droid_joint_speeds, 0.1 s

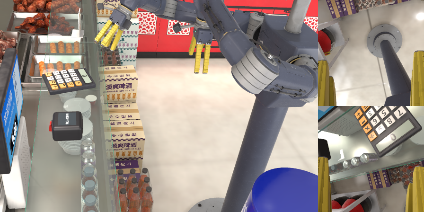R joints 89 29 -64 87 -137 98 -126, 758 -104 167, 50 32 -81, -34 -78 -52, 110. L joints 117 33 -83 117 -102 122 -141, 432 115 215, 0 0 -100, -10 -99 0, 110. Camera 847 1260 868, -20 -79 -58, -98 17 10

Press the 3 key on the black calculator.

[-0.27, -0.32, 0.20, -0.56, -0.24, -0.69, 0.25, 0.00, 0.00, 0.00, 0.00, 0.00, 0.00, 0.00, 0.00, 0.00]
